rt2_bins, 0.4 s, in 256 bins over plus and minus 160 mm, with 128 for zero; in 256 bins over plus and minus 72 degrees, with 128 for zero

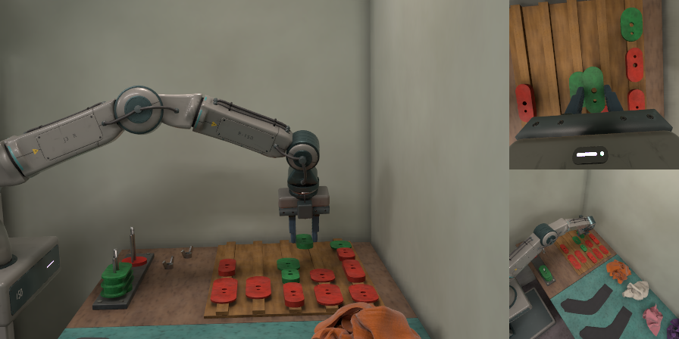R 752 158 82, 2 35 -94, 100 0 2, 37. Base. Camera 655 -1321 478, -1 99 -16, 100 0 -3

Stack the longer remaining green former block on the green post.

0 57 98 140 128 128 128 189 128 128 128
